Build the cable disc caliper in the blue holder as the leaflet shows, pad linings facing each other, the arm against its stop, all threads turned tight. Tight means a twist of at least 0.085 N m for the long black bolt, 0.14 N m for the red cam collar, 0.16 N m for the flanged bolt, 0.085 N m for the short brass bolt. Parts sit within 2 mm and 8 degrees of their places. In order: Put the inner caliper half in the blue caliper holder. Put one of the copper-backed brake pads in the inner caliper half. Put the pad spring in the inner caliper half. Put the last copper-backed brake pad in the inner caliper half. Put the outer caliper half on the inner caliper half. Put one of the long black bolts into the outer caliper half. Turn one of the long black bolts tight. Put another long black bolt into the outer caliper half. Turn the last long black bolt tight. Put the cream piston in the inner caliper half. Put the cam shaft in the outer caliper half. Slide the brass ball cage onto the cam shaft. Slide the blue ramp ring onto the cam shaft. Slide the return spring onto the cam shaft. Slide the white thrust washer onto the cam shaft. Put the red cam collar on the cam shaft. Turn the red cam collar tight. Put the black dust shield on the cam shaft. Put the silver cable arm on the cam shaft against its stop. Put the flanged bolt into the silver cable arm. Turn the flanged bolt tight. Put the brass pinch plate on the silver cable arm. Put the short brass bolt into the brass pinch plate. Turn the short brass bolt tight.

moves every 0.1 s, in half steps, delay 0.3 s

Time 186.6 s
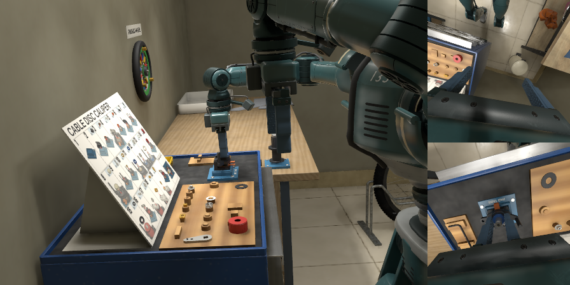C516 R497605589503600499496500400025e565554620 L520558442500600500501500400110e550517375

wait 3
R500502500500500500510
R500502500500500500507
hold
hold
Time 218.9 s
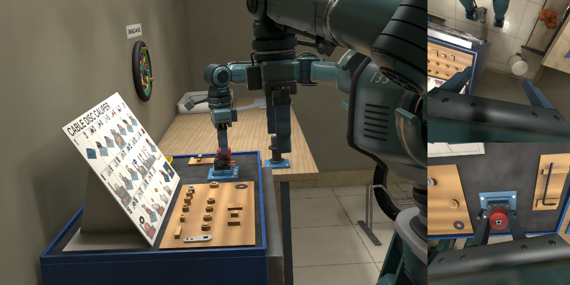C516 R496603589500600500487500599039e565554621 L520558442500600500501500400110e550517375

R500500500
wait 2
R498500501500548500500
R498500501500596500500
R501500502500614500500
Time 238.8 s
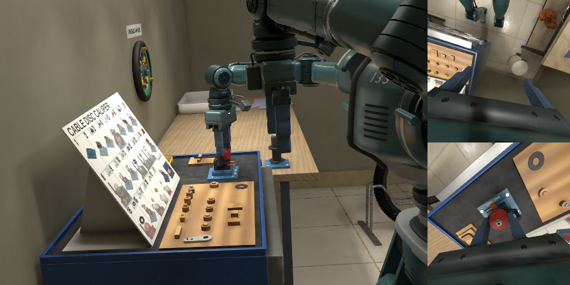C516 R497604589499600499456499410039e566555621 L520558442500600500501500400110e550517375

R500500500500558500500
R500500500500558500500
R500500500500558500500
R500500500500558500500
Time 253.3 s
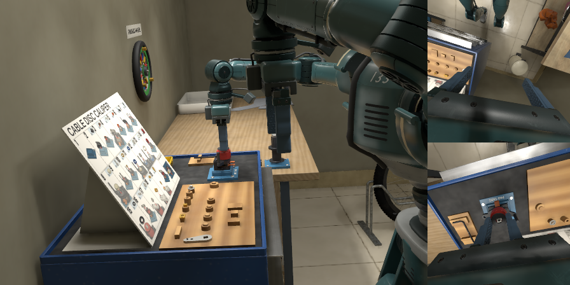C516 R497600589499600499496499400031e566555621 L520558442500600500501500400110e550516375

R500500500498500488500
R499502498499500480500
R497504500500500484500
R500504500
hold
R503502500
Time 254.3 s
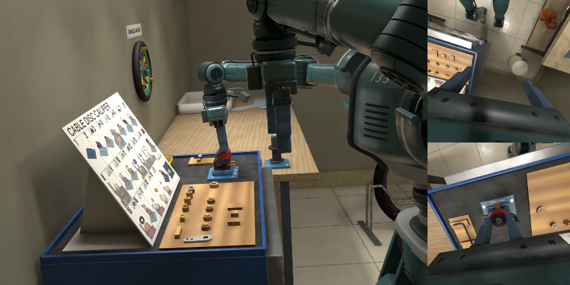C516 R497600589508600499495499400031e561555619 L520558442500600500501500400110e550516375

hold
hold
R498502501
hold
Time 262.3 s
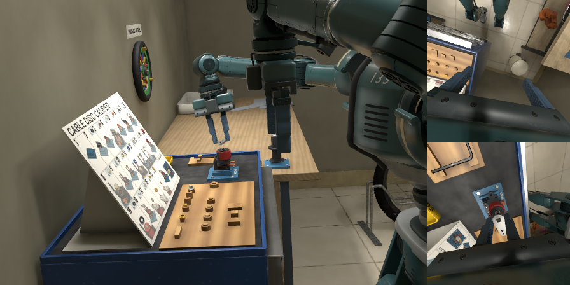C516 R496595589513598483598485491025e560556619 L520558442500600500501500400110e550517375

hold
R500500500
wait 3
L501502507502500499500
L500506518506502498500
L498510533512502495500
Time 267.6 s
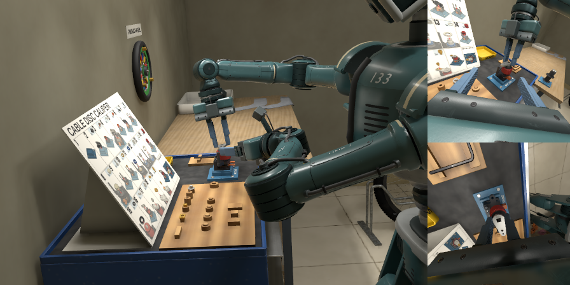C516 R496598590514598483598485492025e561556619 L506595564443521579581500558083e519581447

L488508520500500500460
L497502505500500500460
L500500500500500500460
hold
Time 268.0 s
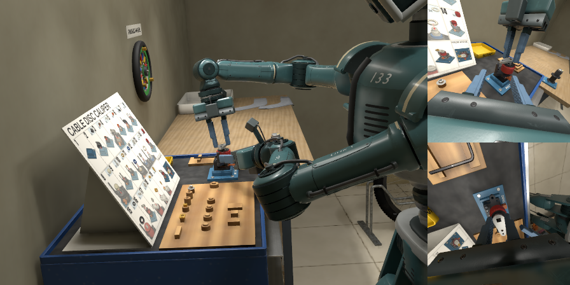C516 R496598590514598483598485492025e561556619 L501602573443521579581500558049e522584455

L500500500
hold
hold
hold
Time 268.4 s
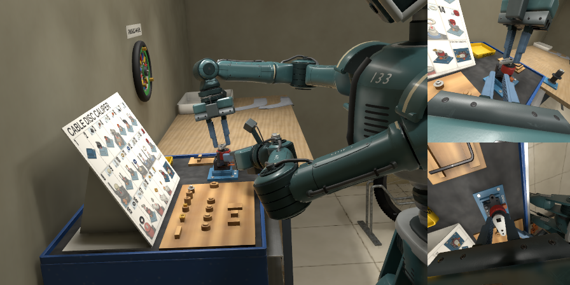C516 R496598590514598483598485492025e561556619 L501602574443520579581500558013e523584456

R500504500
R502508499
hold
hold
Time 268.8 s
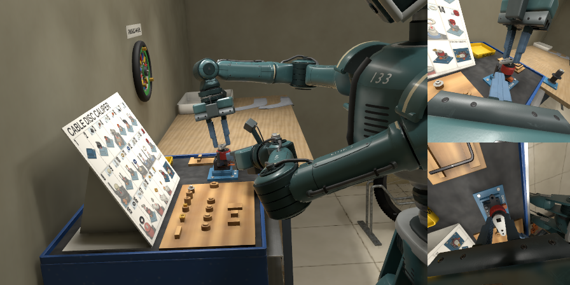C516 R496598590514598483598485492025e561556619 L501602574443521579581500558000e523584456

R503500497
R503500495
hold
R502500499501498502500
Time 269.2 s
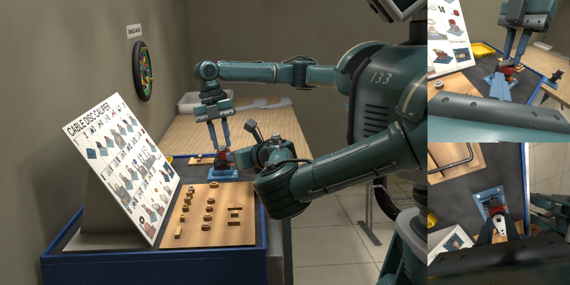C516 R496599589514598483598485492025e561557619 L501602574443521579581500558000e523584456

R502502499509498508500
R500502500518500516500
R500502500523500518500
R500502500520500517500
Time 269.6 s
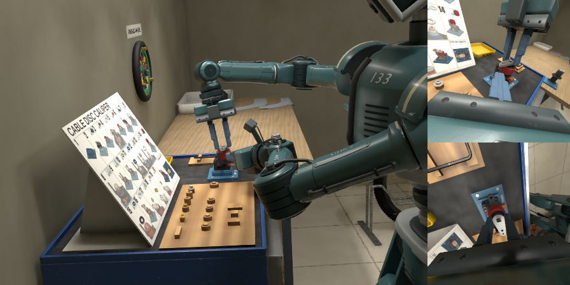C516 R497599589513598483599485493025e561557619 L501602574443521579581500558000e523584456

R500504500512500511500
R500504503
hold
R498502501
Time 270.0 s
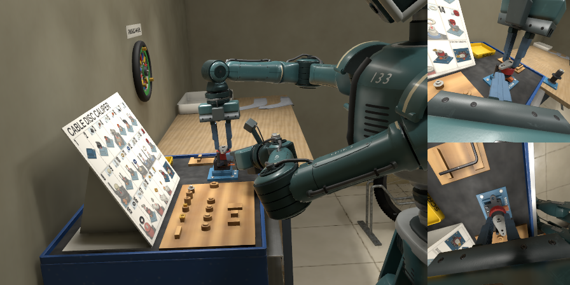C516 R497600589501600497600499491025e565556620 L501602574443520579581500558000e523584456

hold
hold
hold
hold
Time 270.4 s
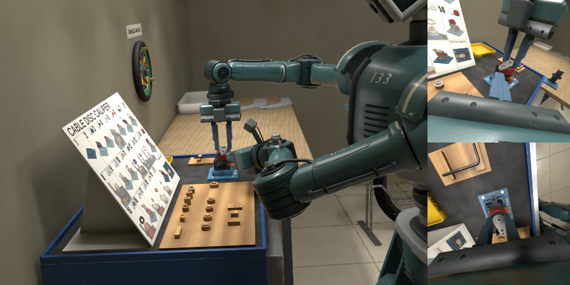C516 R497600589500600499600500491025e565556621 L501602574443520579581500558000e523584456

hold
R498496501
R498490501496500498500
R498490501474502485500
R497494503454504473500
R497500503465504480500
R498506501486502493500
hold
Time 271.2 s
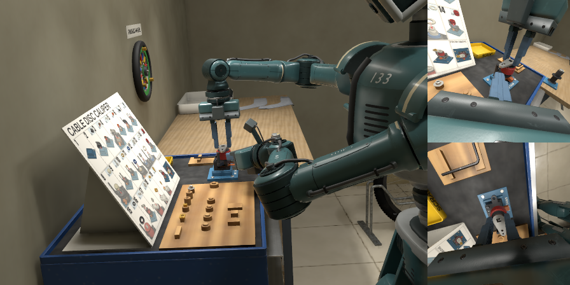C516 R496599589504600492599495491025e564556620 L501602574443520579581500558000e523584456

R502502499
R503500497
R506500495
hold
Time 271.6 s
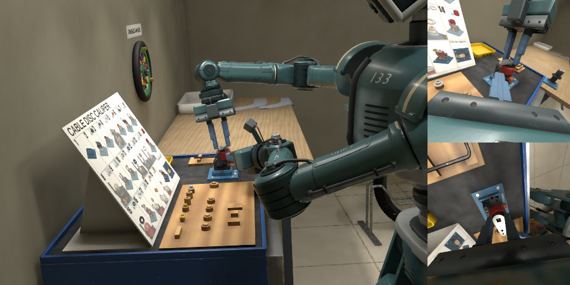C516 R496599589513596475598484491025e562557619 L501602574443520579581500558000e523584456

R502500499501500502500
R500500497509500508500
R502502499518500516500
R502502499523500518500
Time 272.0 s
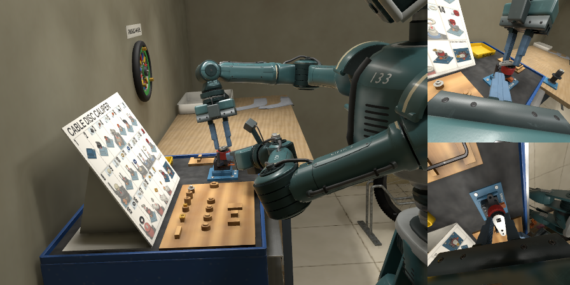C516 R497599589513596476598485491025e563557620 L501602574443520579581500558000e523584456

R500502500521500516500
R498504501513500510500
R498506501
R498504501
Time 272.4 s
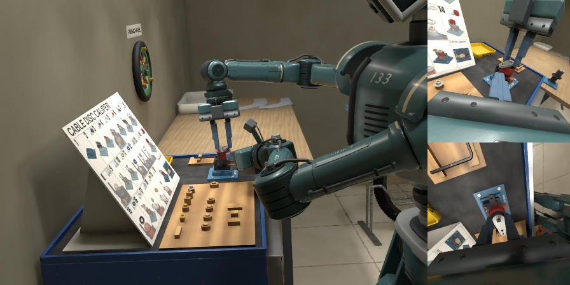C516 R497600589504599487599495490025e566556621 L501602574443520579581500558000e523584456

R498502501
R498500501
hold
hold
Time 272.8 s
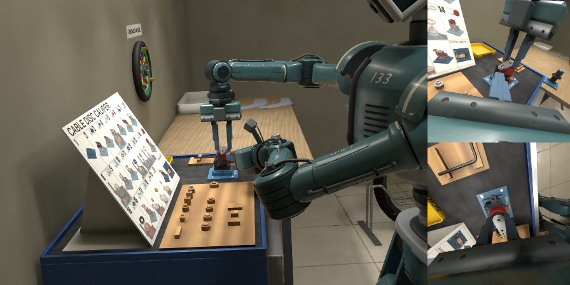C516 R497600589499600493599500489025e567556621 L501602574443520579581500558000e523584456

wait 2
L501510507500502500500
L502518514500504500500
L497516518
L490508519
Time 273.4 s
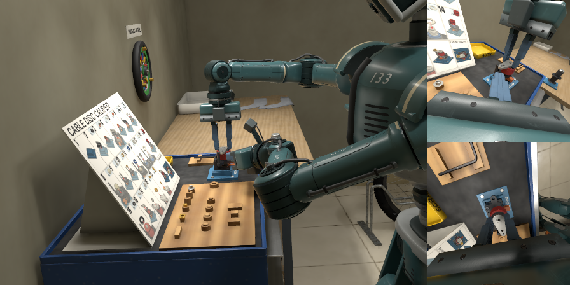C516 R496600589499600493599500490025e567556621 L501602574443521579581500558000e523584456

L487504519
L488502517
L492500515
L494498508
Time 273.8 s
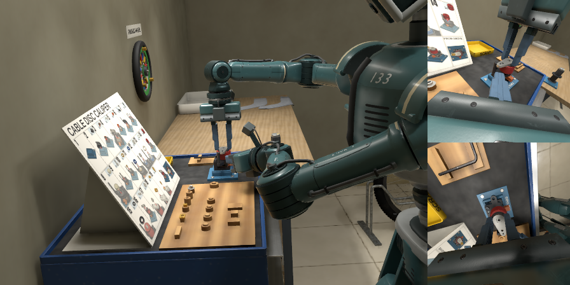C516 R496600589499600493599500490025e567556621 L500605577444520580582500557000e524585459

L495496504
hold
L500498500
hold
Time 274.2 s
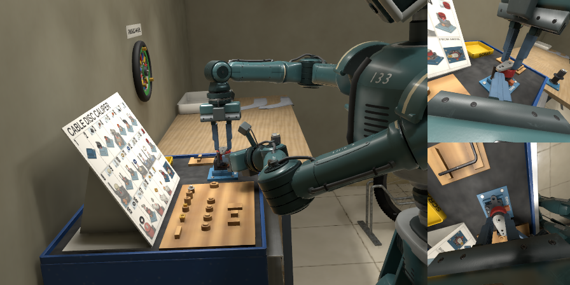C516 R496600589499600492599500490025e567556621 L498605580444520580582500557000e525584462

hold
hold
R500500500500500500510
R500500500500500500507
hold
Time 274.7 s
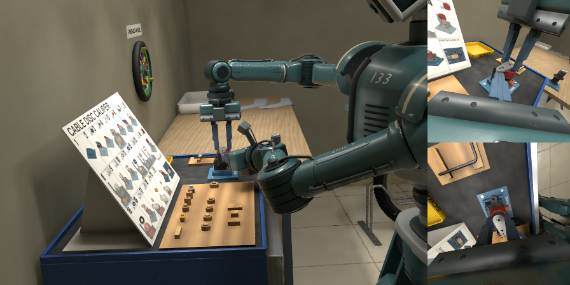C516 R496600589499600492599500490025e567556621 L498605580444520580582500557000e525584462

hold
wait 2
R497480497500498500500
R493462488500494500500
R474470456503482500500
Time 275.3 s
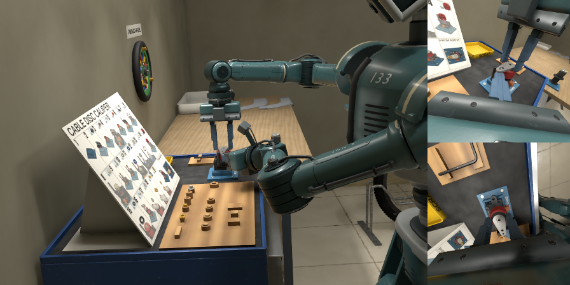C516 R496600589499600493599500490032e567556621 L498605580444520580582500557000e525584462

R454494423504466502500e423506470
R439506402506456501500e403506456 L500500500
R437510396506454501485
R438510398504454502500
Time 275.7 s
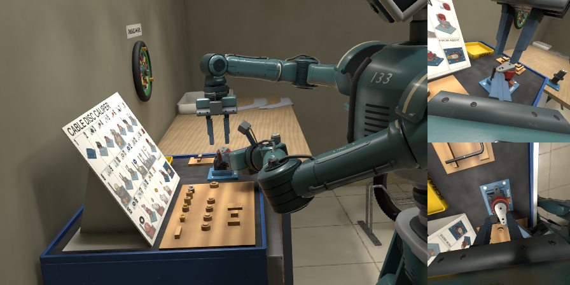C516 R493595583499600494600501499032e562556619 L498605580444520580582500557000e525584462

R443510407504458502500
R456512425504466502500
R468516446501476502500
R483526473501488502500
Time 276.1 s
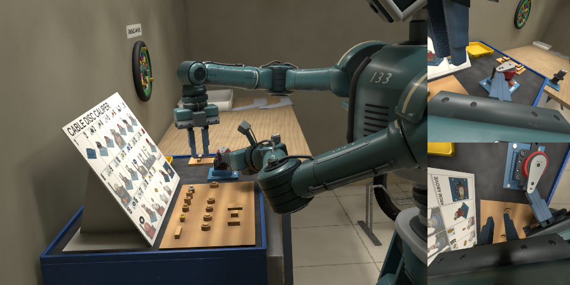C516 R480597561500600497595500533018e542558608 L498605580444520580582500557000e525584462

R492536491
R498540501
R501538502
R501536502
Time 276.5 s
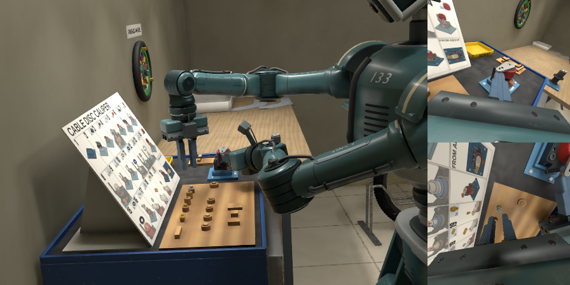C516 R474601551500600500589500546017e532560599 L498605580444520580582500557000e525584462

R500532500
R500520500
hold
hold
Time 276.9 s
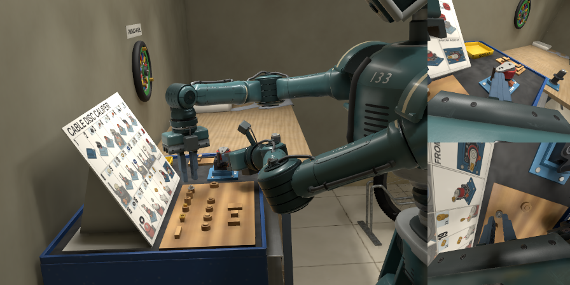C516 R474609551500600500589500546017e532563599 L498605580444520580582500557000e525584462

R500500500
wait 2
R501504502
R501508502
R501512502
R500512500
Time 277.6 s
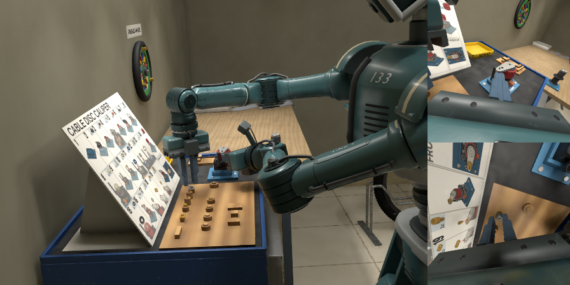C516 R474611551500600499589500546017e533564600 L498605580444520580582500557000e525584462

R500508500
hold
hold
R500500500500498500483
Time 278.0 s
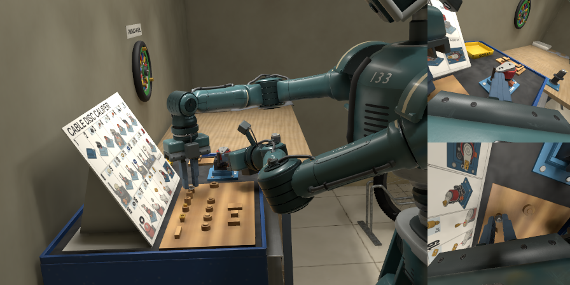C516 R474613552500600499589500546017e533565600 L498605580444520580582500557000e525584462

hold
R500500500500500500500
hold
hold
hold
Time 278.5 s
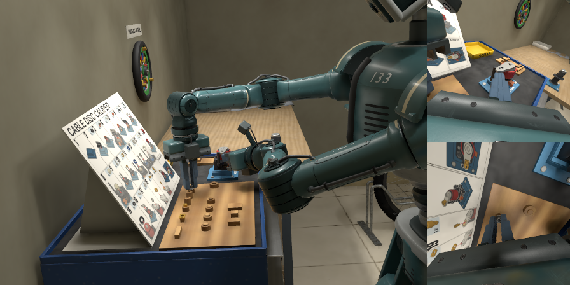C516 R474613551500600499588500547009e533565600 L498605580444520580582500557000e525584462

R500478500e500484503
R500452500
R500428497
R504422502500496500500 L500500500
R517432527500474500500
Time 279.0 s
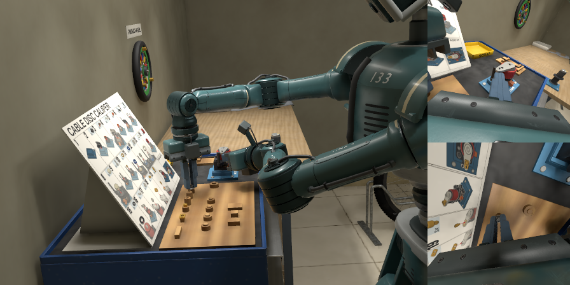C516 R474612552500600499589500547008e533564600 L498605580444520580582500557000e525584462

R533454558500448500500
R550474586499422498500
R560486601500408500500
R565490607500404500500
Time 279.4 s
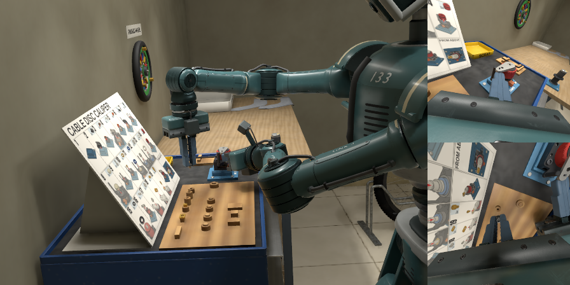C516 R476597554499600500585501553008e533558601 L498605580444520580582500557000e525584462

R562492602502408499500
R549496584502422499500
R537502563500440500500
R522516536500464500500
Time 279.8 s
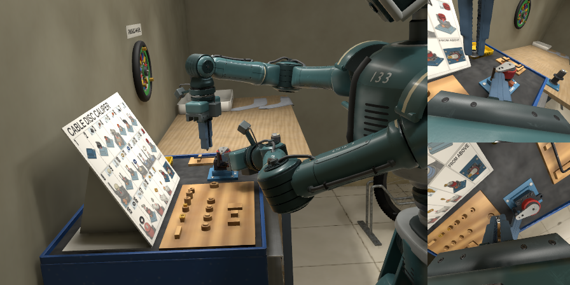C516 R488593574499600499537501593008e550556614 L498605580444520580582500557000e525584462

R510526515502484499500
R501520504
hold
hold
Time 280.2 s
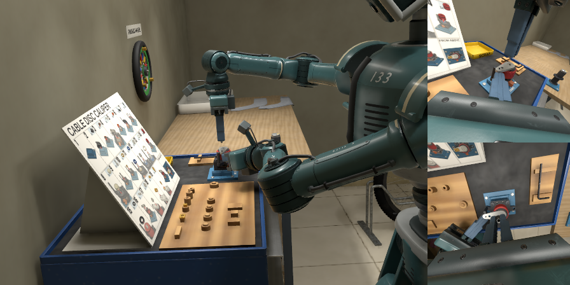C516 R496594588499600499493501600008e564555620 L498605580444520580582500557000e525584462

hold
hold
R500500500
R503502500
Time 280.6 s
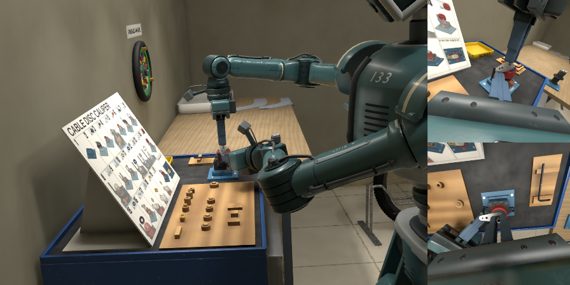C516 R496596589500600500491500600008e564555620 L498605580444520580582500557000e525584462

R503506500
R500510500
hold
R500504500
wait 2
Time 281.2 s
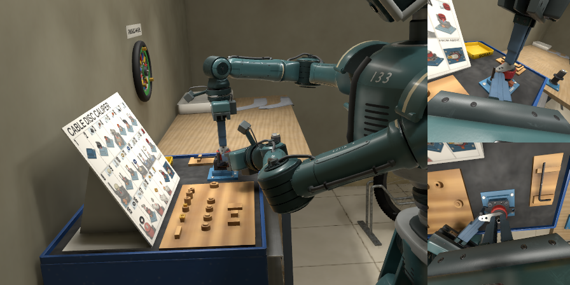C516 R496597589500600500491500600008e564555620 L498605580444520580582500557000e525584462

hold
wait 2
R500500500500546500500
R498500501500594500500
R498500501500612500500e503492503
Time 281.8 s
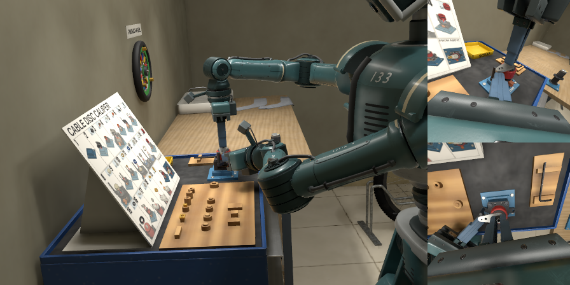C516 R496598589499600500491500600008e565556620 L498605580444520580582500557000e525584462

R500500503500614500500
R501500502500616500500
R501502502500614500500
R501500502501614502500
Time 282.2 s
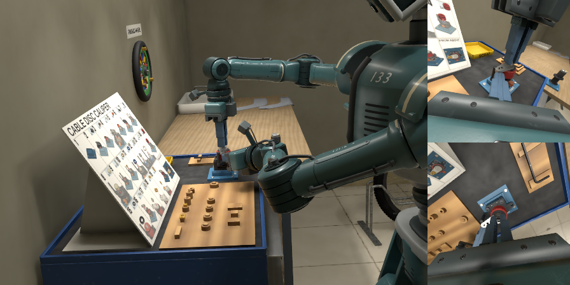C516 R496598589500600500544500590008e564555620 L498605580444520580582500557000e525584462

R501500502500614500500
R501502502500614500500
R501500502500614500500
R500500500500614500500
